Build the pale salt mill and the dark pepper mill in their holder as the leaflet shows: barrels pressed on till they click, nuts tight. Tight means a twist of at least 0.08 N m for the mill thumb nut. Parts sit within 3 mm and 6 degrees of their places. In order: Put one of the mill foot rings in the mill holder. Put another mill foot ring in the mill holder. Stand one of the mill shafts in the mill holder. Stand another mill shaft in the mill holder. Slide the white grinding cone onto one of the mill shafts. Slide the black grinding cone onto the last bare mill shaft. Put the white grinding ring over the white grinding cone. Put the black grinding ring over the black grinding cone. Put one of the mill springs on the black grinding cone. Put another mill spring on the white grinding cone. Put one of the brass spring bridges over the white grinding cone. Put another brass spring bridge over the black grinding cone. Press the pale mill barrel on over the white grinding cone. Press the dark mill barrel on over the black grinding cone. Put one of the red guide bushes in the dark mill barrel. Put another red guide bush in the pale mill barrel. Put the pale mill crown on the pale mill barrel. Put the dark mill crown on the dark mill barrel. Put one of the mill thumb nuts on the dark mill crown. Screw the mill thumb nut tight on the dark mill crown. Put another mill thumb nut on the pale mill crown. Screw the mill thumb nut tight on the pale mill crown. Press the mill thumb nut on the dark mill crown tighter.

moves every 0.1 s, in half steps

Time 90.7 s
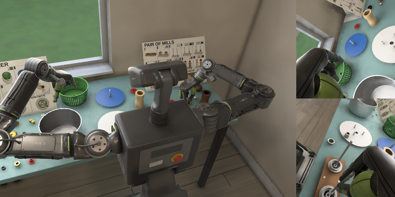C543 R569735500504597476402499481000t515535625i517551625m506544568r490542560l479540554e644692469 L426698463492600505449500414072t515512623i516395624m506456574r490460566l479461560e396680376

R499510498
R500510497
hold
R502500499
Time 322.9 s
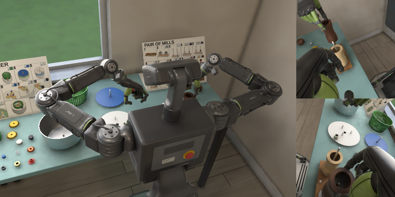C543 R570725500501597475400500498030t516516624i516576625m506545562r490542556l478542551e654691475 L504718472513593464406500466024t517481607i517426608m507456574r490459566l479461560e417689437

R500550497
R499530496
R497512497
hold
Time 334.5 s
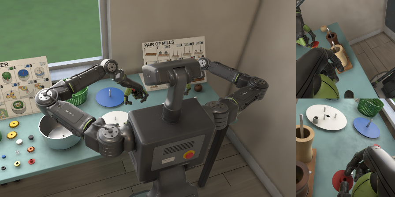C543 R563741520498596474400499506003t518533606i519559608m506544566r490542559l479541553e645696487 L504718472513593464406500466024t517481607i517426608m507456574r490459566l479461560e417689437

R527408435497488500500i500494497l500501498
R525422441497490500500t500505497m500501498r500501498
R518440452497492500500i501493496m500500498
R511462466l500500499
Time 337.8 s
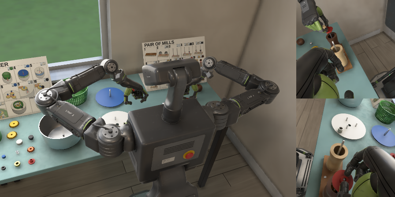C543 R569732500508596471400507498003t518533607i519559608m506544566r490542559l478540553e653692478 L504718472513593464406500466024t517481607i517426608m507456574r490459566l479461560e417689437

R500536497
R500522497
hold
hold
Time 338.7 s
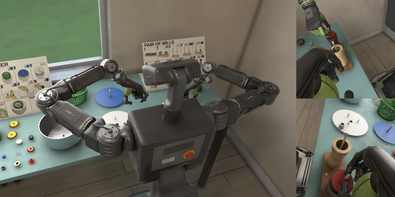C543 R570738500508596471400507498003t518533607i519558608m506544566r490542559l478540553e653693477 L504718472513593464406500466024t517481607i517426608m507456574r490459566l479461560e417689437

R499506498
R497506497
R497506497
R500506497t500502498i500498499m500500501l500500501
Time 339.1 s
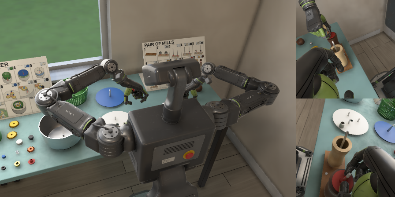C543 R569740500508596472400507498003t518533607i519558608m506544566r490542559l478540553e653694477 L504718472513593464406500466024t517481607i517426608m507456574r490459566l479461560e417689437

R500504497
R499498498t500503498i500497499
hold
Rm500500499l501500499
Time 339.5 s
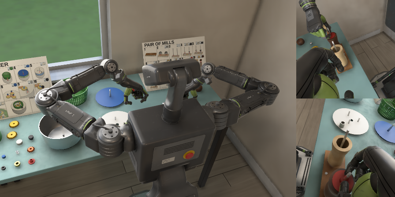C543 R570740500508596472400507498003t518533606i518559608m506544567r490542559l478540554e653694477 L504718472513593464406500466024t517481607i517426608m507456574r490459566l479461560e417689437

Rr500500499
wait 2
R500498497t500502499i500497499
Rt500501500i500499500
Rt500499500i500501500
Rt500496501i500503500
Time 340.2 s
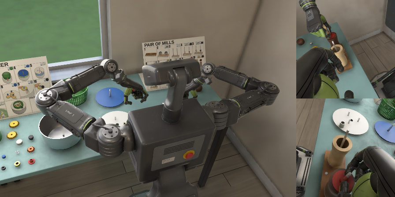C543 R570740500508596472400507498003t518533606i518559608m506544566r490542558l479540553e653694477 L504718472513593464406500466024t517481607i517426608m507456574r490459566l479461560e417689437

Rt500494501i499506500
Rt500496500i499506500m500500501r500500501l500500501
Rm500500504r500499504
Rm500500506l500499502
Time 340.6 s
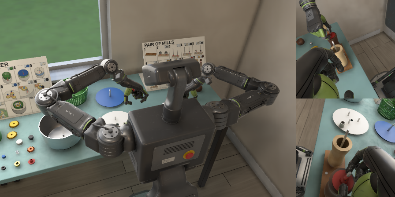C543 R570740500508596472400507498011t518528607i517565608m506544567r490541559l479540554e653694477 L504718472513593464406500466024t517481607i517426608m507456574r490459566l479461560e417689437

Rm500500506r500499505
Rm500500505r500499504l500500502
Rr500500502l500500502
Rr500500502
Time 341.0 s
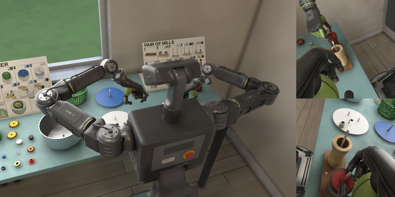C543 R570740500508596471400507498012t518528606i517566608m506544574r490540565l478540556e653694477 L504718472513593464406500466024t517481607i517426608m507456574r490459566l479461560e417689437

Rl500500502
R499496498 L499500498t500494500i500505500
R498490504l500500502 L498504510500496500500
R502482512 L497512528501490502500t500496500i500503500
R512464518500500503500 L493524552503482500500t500499499i500502499r500500499
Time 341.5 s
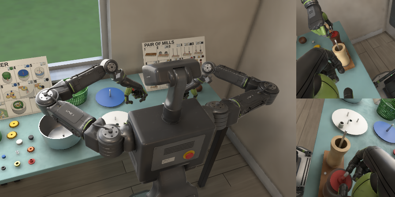C543 R570739501507596471400507498012t518528606i517566608m506544574r490540566l478540558e653693478 L504719474513593465407500464018t517476607i517430608m507456574r490459566l479461560e418689438

R528444519t499499500i500501500l501500501 L491536574503476500500t500499500i500501500r500501500
R547426513499500506500 L490546593504470502500t500501499i500503499e515514521
R559420506499500508500 L491550603504468502500t500499500i500501500e520510528
R551432500501500507500 L489552607504466502500t500499499i500502499
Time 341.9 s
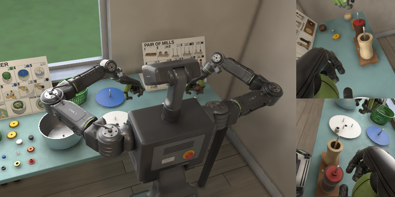C543 R579724505503596471400502498013t517527606i517567608m506544574r490540566l479540559e656692473 L502729495520593470417500444016t517475606i517432607m507456574r490460566l479461560e421692442

R534452498499500506500 L488552610505464503500t501499500i500499500
R516476500 L488552613505464503500
R504492499 L488554613505464503500
R497498497 L487554611505464503500e546514540
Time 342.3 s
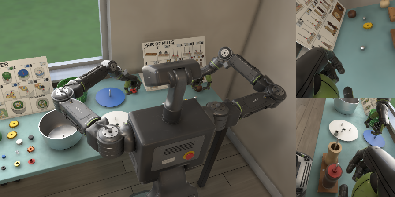C543 R584718505500596471400500498013t517527606i517567608m506544574r490540566l479540559e657691470 L500740520525594478434500425015t517474606i517431607m507456574r490460566l479461560e429697451

L488554610505462503500e552514543
L490552608505464503500e562518545
L492554604504466505500e572520545
L492544592504470505500
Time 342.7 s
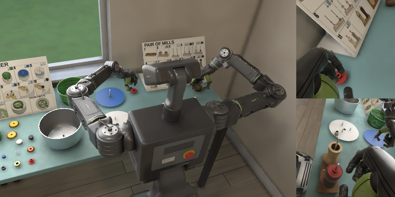C543 R584718505500596471400500498013t517527606i517567608m506544574r490540566l479540559e657690470 L498751542528595485453500411015t517474606i517431607m507456574r490460566l479461560e442701461

L493538570504476505500
L495528545504484502500
L498518523503490500500
hold
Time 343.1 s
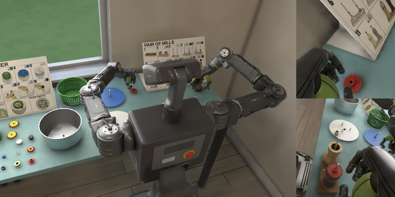C543 R584718505500596471400500498013t517527606i517567608m506544574r490540566l479540559e657690470 L496759556528596490468500405015t517474606i517431607m507456574r490460566l479461560e452705466

L498498501
hold
L500498497
hold
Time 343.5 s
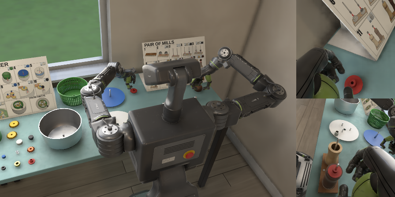C543 R584718505500596471400500498013t517527606i517567608m506544574r490540566l479540559e657690470 L496760557528596491469500405015t517474606i517431607m507456574r490460566l479461560e453705466

hold
L497496497
hold
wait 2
L506520501
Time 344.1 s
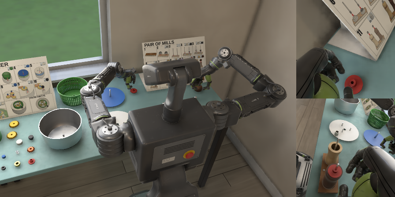C543 R584718505500596471400500498013t517527606i517567608m506544574r490540566l479540559e657690470 L496760557528596491469500405015t517474606i517431607m507456574r490460566l479461559e452705466

L511540501
L511542501t500498500i500502500r500499499
L503530500r500499500
L500516497
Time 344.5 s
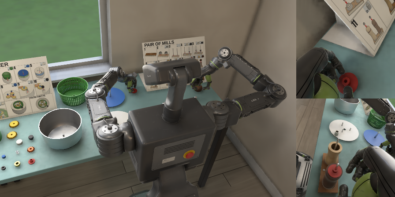C543 R584718505500596471400500498013t517527606i517567608m506544574r490540566l479540559e657690470 L498768557528596491469500405013t518473606i517433607m507456574r490460566l479461560e457710467

Lt500501500i500500501
Lt500499500i500502500
Lt500497500i501504500
Lt500496500i501505500
Lt500496500i501505500
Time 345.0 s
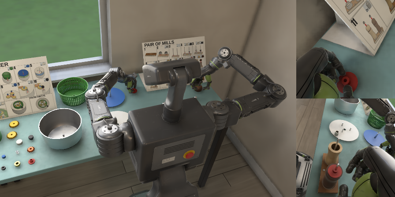C543 R584718505500596471400500498013t517527606i517567608m506544574r490540566l479540559e657690470 L498768557528596491469500405009t518471606i518436608m507456574r490459566l479461560e457710467

Li500505500
Lt500498500i500505500
Lt500498500i500505500
Lt500501500i500501500
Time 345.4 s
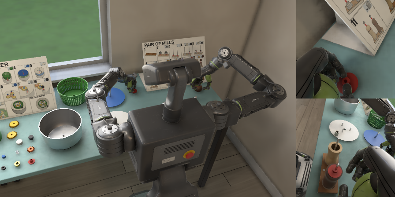C543 R584718505500596471400500498013t517527606i517567608m506544574r490540566l479540559e657690470 L498768557528596491469500405004t518468607i518441608m507456574r490459566l479461560e457710467

Lt500499499i500502499r500500499l500500499
Lt501497498i501503498m500500497r500500497l500500498
Ll500500497
L500498497t500496499i501504498m500500497r500500497
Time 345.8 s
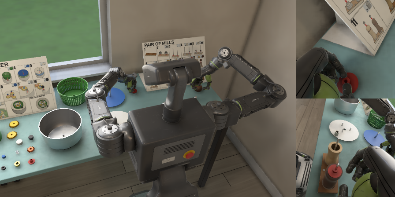C543 R584718505500596471400500498013t517527606i517567608m506544574r490540566l479540559e657690470 L498768557528596491469500405004t518468606i519441608m507456572r491459564l479461558e457710467

Lm500500497r499500497l500500498
Li501505498m500500497l500499498
L500498497501500502500t500496498i501506497m500500497r500500497l500499498
L500494497
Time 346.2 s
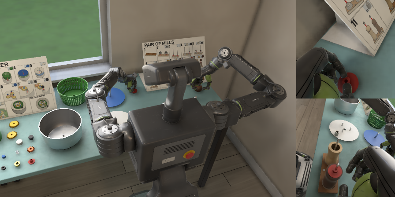C543 R584718505500596471400500498013t517527606i517567608m506544574r490540566l479540559e657690470 L498768557527596491469500405003t518467606i519441608m507456568r490459561l478460555e457710467

L501486494t500495497i501507496m500500497r500499497l501499498
L507474484
L516462469t500496498i500506498m500500497r500499498l500499498e461468493
L528454449t500498499i500504499m500499498r500499499
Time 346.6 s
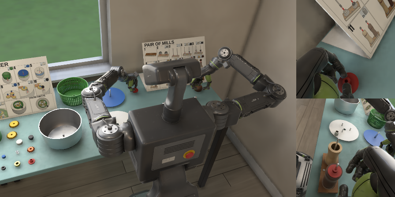C543 R584718505500596471400500498013t517527606i517567608m506544574r490540566l479540559e657690470 L500764554527596492469500405003t517467606i518441608m507456565r490459558l479459553e452706465

L538446433i501504498m500499500r500499500
L547442421t501497499i501504498
L552442414499500498500t501496498
Re500500503 L554442410i501505497m500500499r500499499e472440484
